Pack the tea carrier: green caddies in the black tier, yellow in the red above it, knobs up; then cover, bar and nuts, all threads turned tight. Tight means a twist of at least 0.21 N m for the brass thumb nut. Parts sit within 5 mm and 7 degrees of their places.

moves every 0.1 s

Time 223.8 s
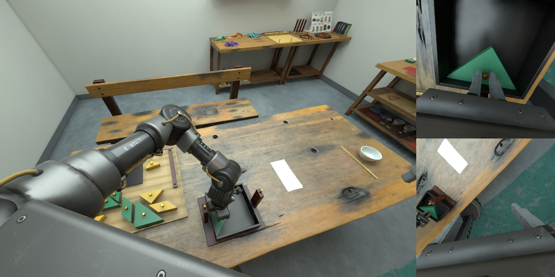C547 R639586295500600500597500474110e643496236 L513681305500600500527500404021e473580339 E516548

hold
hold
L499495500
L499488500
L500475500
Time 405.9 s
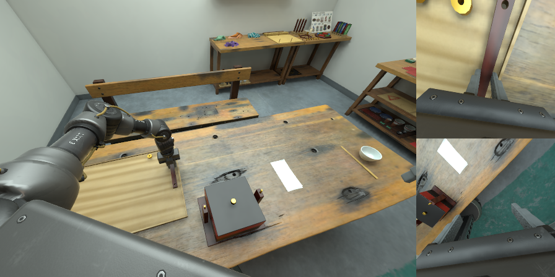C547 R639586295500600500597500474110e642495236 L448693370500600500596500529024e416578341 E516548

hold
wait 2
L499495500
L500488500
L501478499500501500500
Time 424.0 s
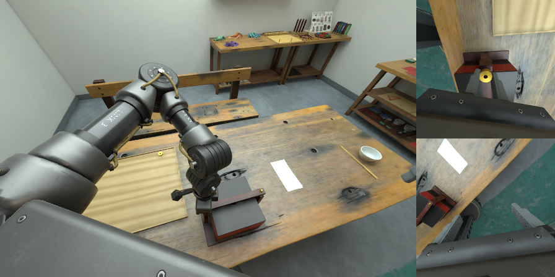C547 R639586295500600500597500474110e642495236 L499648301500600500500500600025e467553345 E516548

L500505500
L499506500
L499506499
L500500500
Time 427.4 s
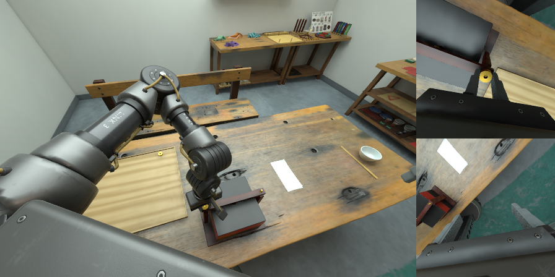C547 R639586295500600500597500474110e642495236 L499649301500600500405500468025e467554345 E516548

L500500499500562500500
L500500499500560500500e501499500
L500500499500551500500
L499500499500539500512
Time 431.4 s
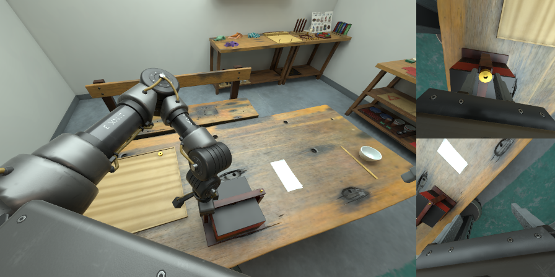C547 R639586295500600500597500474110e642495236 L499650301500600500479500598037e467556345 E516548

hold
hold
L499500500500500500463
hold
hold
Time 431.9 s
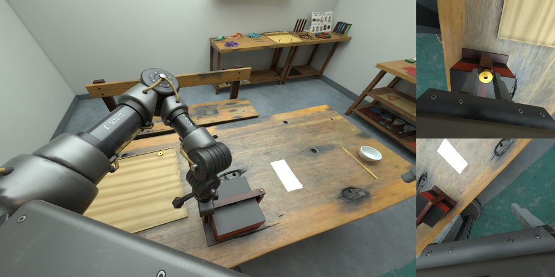C547 R639586295500600500597500474110e642495236 L499650301500600500479500598028e467556345 E516548

hold
L500500500
hold
L500500500500507500500
L500500500500519500500e502497499
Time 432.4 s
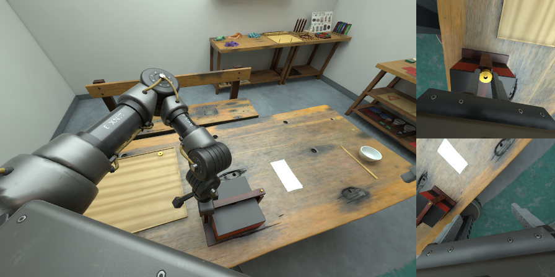C547 R639586295500600500597500474110e642495236 L499650301500600500482500598025e467556345 E516548

L500500500500535500500
L500500500500548500500
L500500500500556500500
L500500500500560500500e501499499
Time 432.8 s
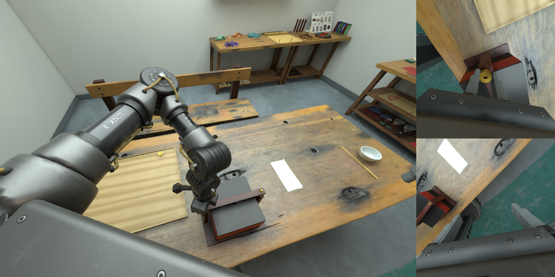C547 R639586295500600500597500474110e642495236 L499650301500600500532500595025e466555345 E516548

L500500500500560500500
L500500500500560500500
L500500499500560500500
L500500499500560500500e503499498
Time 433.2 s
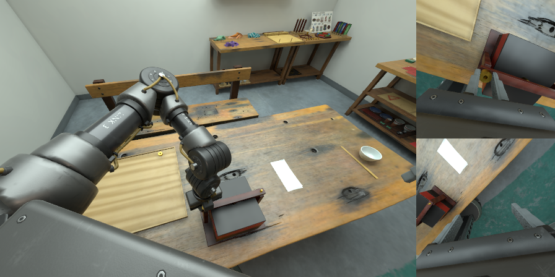C547 R639586295500600500597500474110e642495236 L499649301500600500595500530025e466555345 E516548

L500500499500560500500
L500500499500560500500
L499500499500560500500
L499500499500560500500e502498499
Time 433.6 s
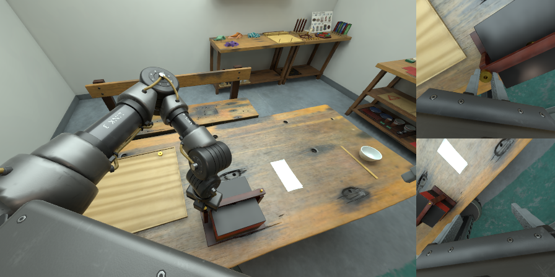C547 R639586295500600500597500474110e642495236 L499650301500600500591500458025e466555345 E516548

L499500499500559500500
L499500500500560500500
L499500500500560500500
L499500500500560500500e502499498
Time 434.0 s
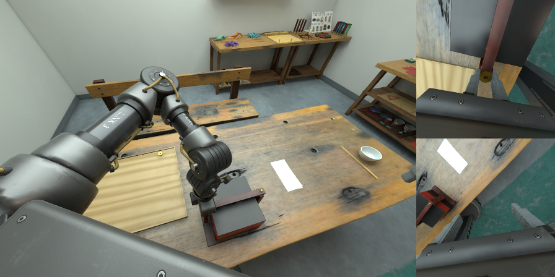C547 R639586295500600500597500474110e642495236 L499650301500600500529500404025e467555345 E516548

L499500500500560500500
L499500500500560500500
L499500500500559500500
L499500500500560500500e500498501
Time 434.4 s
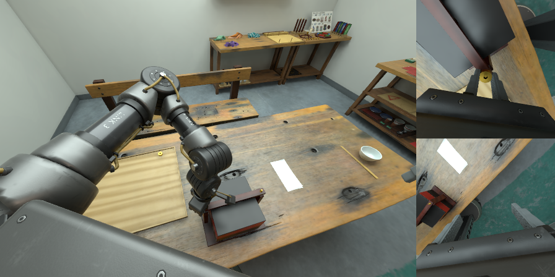C547 R639586295500600500597500474110e642495236 L499649301500600500440500420025e467555345 E516548

L499500500500560500500
L499500500500560500500
L499500500500561500500
L499500500500560500500e501497500
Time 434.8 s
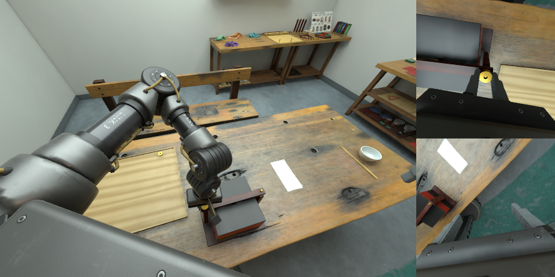C547 R639587295500600500597500474110e642495236 L499650301500600500400500492025e467555345 E516548

L499500500500554500500
L500500500500545500500
L500500500500530500512
L500500500500514500500
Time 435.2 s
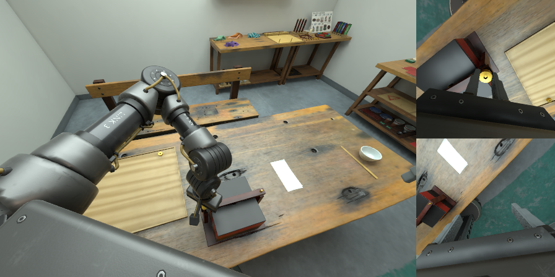C547 R639586295500600500597500474110e642495236 L499650301500600500415500552025e468554345 E516548

L500500500500504500500
hold
L500500500500493500500
L499500500500480500500
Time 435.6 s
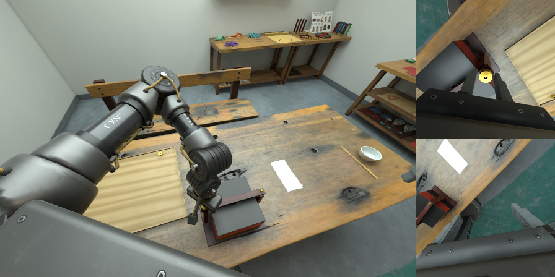C547 R639586295500600500597500474110e642495236 L499650301500600500415500553037e467554345 E516548

L499500500500465500500
L500500500500451500500
L500500500500443500500e500500500
L500500500500440500500
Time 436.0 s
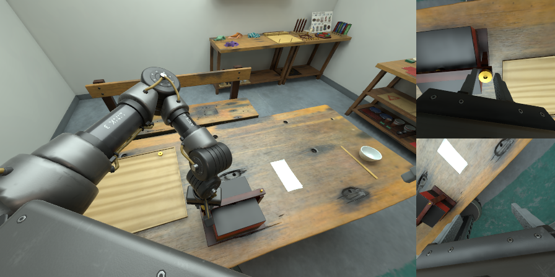C547 R639586295500600500597500474110e642495236 L499650301500600500400500494037e467555345 E516548

L500500500500439500500
L500500500500439500500e501499499
L500500500500440500500
L500500500501440500500
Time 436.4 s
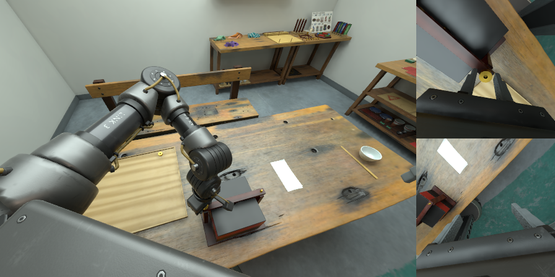C547 R639586295500600500597500474110e642495236 L499650301500600500439499421037e467555345 E516548

L500500500501440500500
L500500499500439500500e500500500
L500500500500440499500
L500499500500440500500
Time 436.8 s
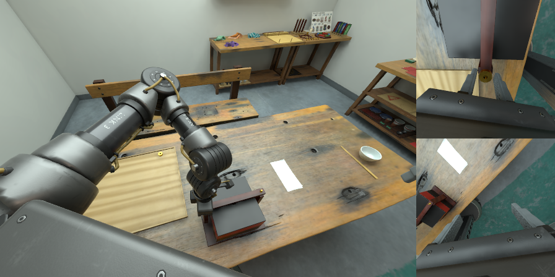C547 R639586295500600500597500474110e642495236 L499650301500600500519500402037e467555345 E516548

L500500500500440500500e501500499
L500500500500440500500
L500500500500440500500
L500499500500440500500
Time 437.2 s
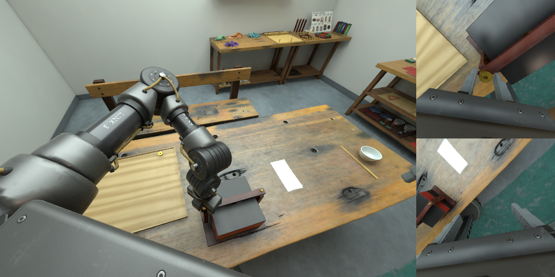C547 R639586295500600500597500474110e642495236 L499650301500600500586500450037e466555345 E516548

L499500500500440500500e501498499
L499500500500439500500
L500500500500439500500
L500500499500440500500
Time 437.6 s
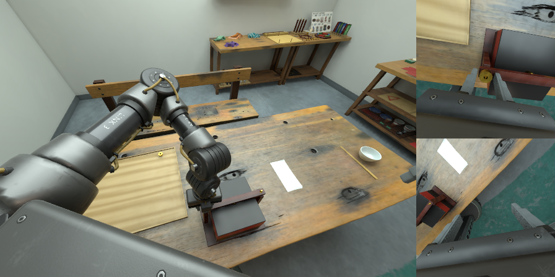C547 R639587295500600500597500474110e642495236 L499651301500600500595500532037e466556345 E516548

L500500500500446500500
L500500500500456500500
L500500500500470500500e502497500
L499500499500486500500
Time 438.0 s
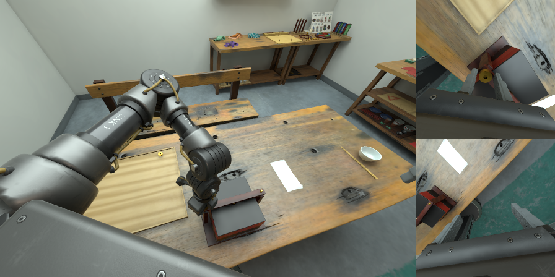C547 R639587295500600500597500474110e642495236 L499650301501600500558500582037e467556345 E516548

hold
L500499500
hold
L500500500500500500463
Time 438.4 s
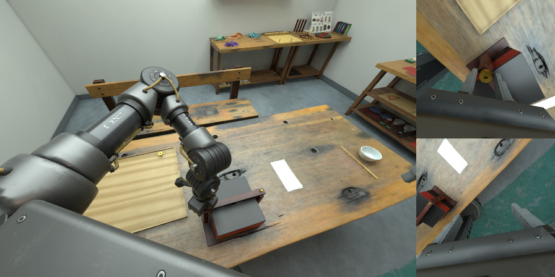C547 R639586295500600500597500474110e642495236 L499650301501600500555500583037e467555345 E516548

hold
hold
hold
L500500500500502500500
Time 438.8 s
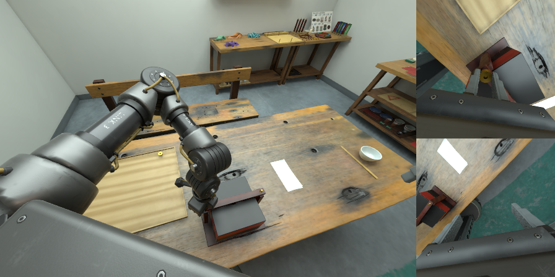C547 R639586295500600500597500474110e642495236 L499650301501600500555499584025e467555345 E516548

L500500500500513501500
L500500500500527501500
L500500500500542500500
L500500500500553500500
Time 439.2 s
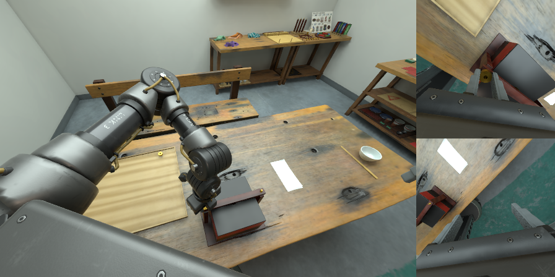C547 R639586295500600500597500474110e642495236 L499650301500600500580500561025e467555345 E516548

L500500500500559500500
L500500500500561500500e500499500
L499500500500560500500
L499500500500560500500
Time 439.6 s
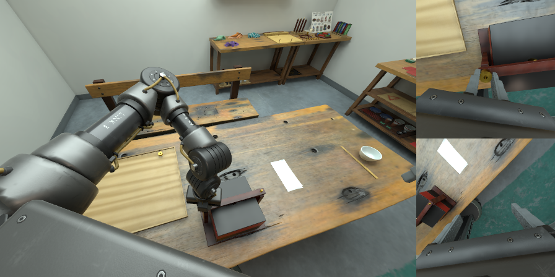C547 R639586295500600500597500474110e642495236 L499650301500600500598500481025e467555345 E516548

L499500500500560500500e502498500
Re499499499 L499500500500561500500
L499500500500562500500
L499500500500561500500
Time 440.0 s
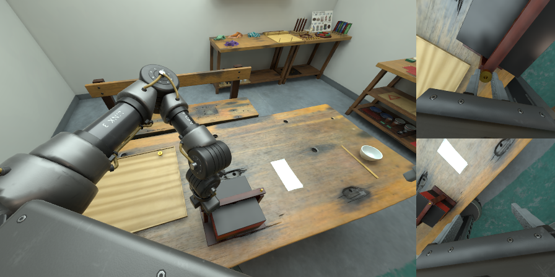C547 R639585295500600500597500474110e641494236 L499650301500600500550500414025e467554345 E516548

L499500500500560500500
L499500500500561500500
L499500500500561500500e502498498
L499500500500560500500
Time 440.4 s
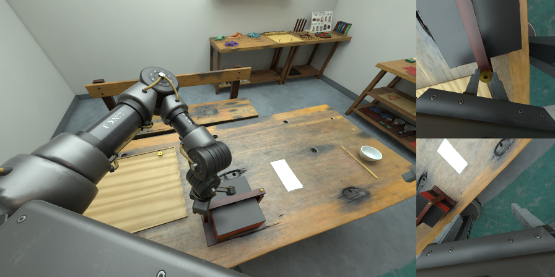C547 R639586295500600500597500474110e642494236 L499649301500600500469500405025e467554345 E516548

L499500500500560500500
L499500500501560500500
L499500500501560500500e503498499
L499500500500561500500
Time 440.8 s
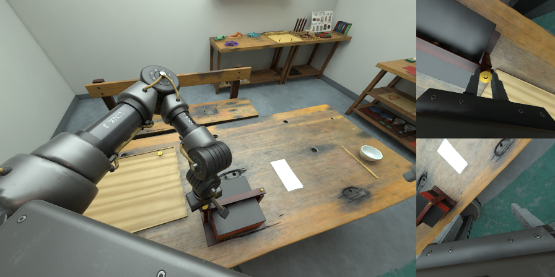C547 R639586295500600500597500474110e642494236 L499649301500600500408500461025e467554345 E516548

L499500500500560500500
L499500500500559500500
L500500500500550500500
L500500500500538500512e501498500
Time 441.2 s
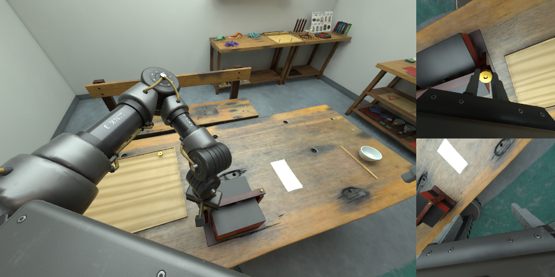C547 R639586295500600500597500474110e642495236 L499650301500600500405500531025e467555345 E516548

L500500500500521500500
L500500500500508500500
hold
L499500500500498500500
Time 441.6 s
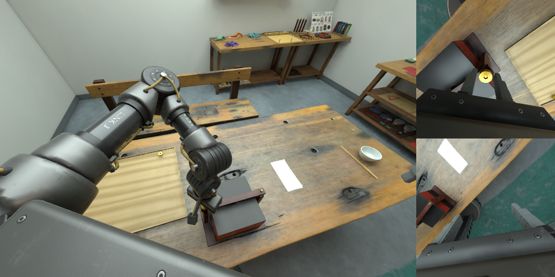C547 R639586295500600500597500474110e642495236 L499650301500600500417500555037e467555345 E516548

L499500500500487500500
L499500500500473500500
L500500500500457500500
L500500500500447500500e501498500
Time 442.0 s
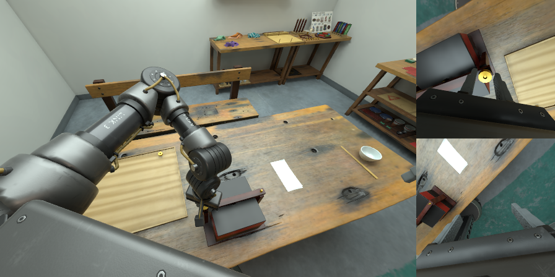C547 R639586295500600500597500474110e642495236 L499650301500600500403500524037e467555345 E516548

L500500500500441500500
L500500500500439500500
L500500500500440500500
L500500500500439500500
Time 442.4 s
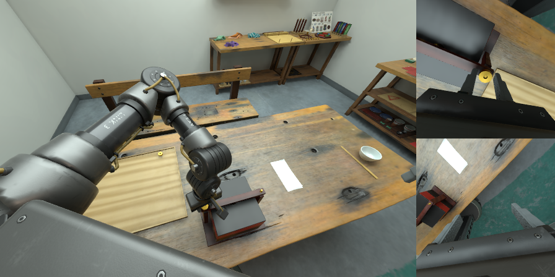C547 R639586295500600500597500474110e642495236 L499650301500600500417500444037e467555345 E516548

L500500500500439500500e501497500
L500500499500440500500
L500499500501439500500
L500500500500440500500
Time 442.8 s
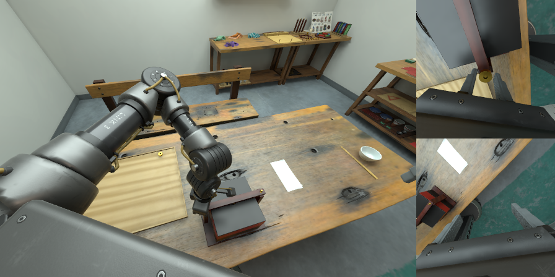C547 R639587295500600500597500474110e642495236 L499650301500600500487500401037e467555345 E516548

L500500500500439500500
L500500500500439500500
L500500500500439500500e501498500
L500500500500440500500
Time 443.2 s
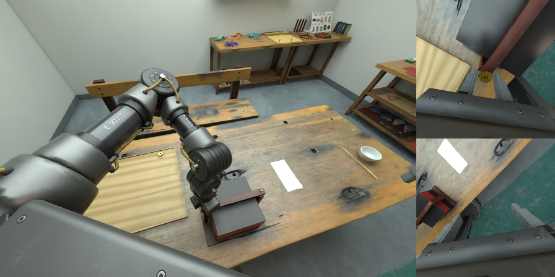C547 R639586295500600500597500474110e642495236 L499650301500600500567500426037e467555345 E516548

L500499499500441500500
L500499500500440500500
L500500500500439500500
L499500500500439500500
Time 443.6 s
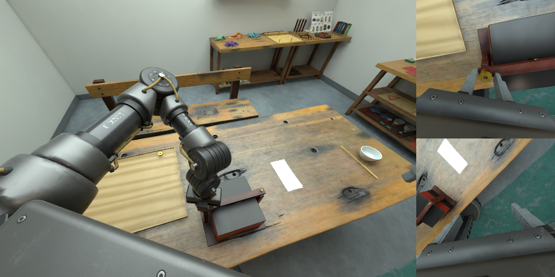C547 R639586295500600500597500474110e642494236 L499650301500600500600500500037e466556346 E516548

L499500500500440500500e502497499
L500500500500441500500
L500500500500450501500
L500500499500461501500
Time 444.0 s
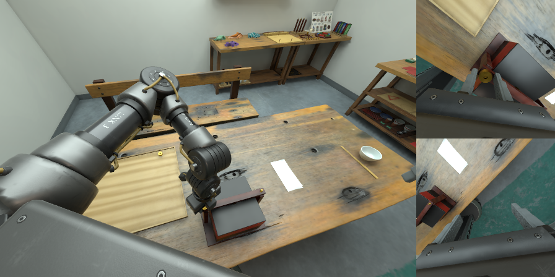C547 R639586295500600500597500474110e642494236 L499650301500600500570500572037e467555345 E516548

L500500500500479500500
L500500500500492500500
hold
L500500500500500500500
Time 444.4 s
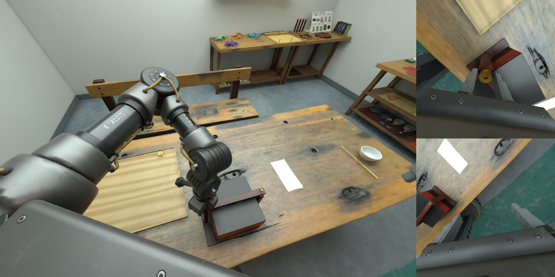C547 R639586295500600500597500474110e642494236 L499650301500600500555500584037e467555345 E516548

hold
L500500500500500500463
hold
hold
hold
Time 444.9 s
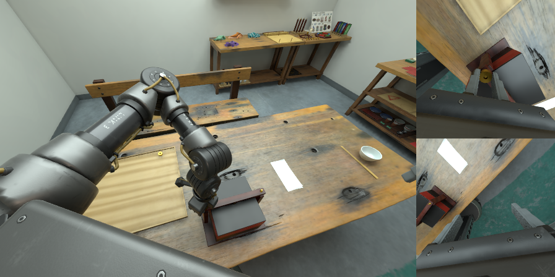C547 R639586295500600500597500474110e642494236 L499650301500600500555500584025e467555345 E516548

hold
hold
L500500500500508500500
L500500500500521500500
L500500500500537500500
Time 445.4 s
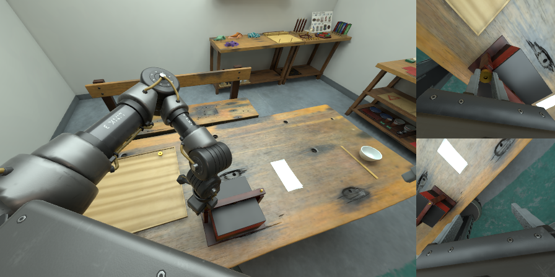C547 R639586295500600500597500474110e642494236 L499650301500600500570500572025e467555345 E516548

L500500500500551500500
L500500500500559500500e500498501
L500500500500563500500
L500500499500564500500
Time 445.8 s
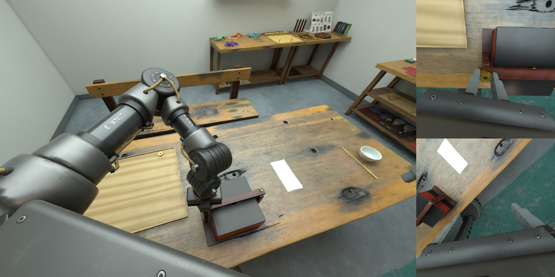C547 R639586295500600500597500474110e642495236 L499650301500600500600500508025e467556345 E516548

L500500499500563500500
L499500499500564500500e500499501
L499500500500564500500
L499500500500564500500
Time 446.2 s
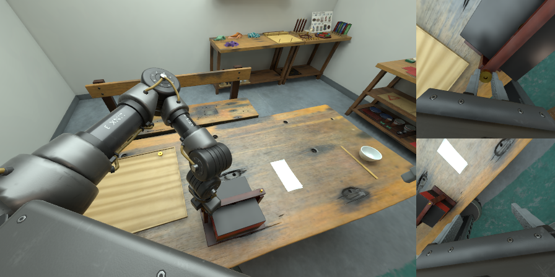C547 R639586295500600500597500474110e642495236 L499650301500600500561500421025e467556345 E516548

L499500500500564500500e500498500
L499500500500564500500
L499500500500564500500
L499500500500558500500
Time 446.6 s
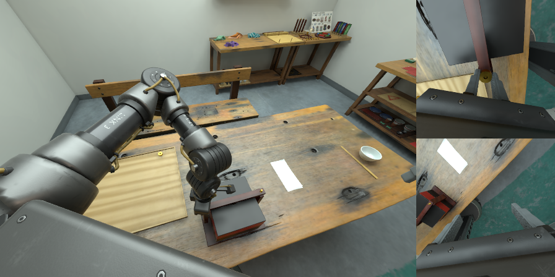C547 R639586295500600500597500474110e642495236 L499650301500600500477500403025e467555345 E516548

L499500500500548501500
L499500500500536501500e502498500
L499500500500529500500
L499500500500524500500
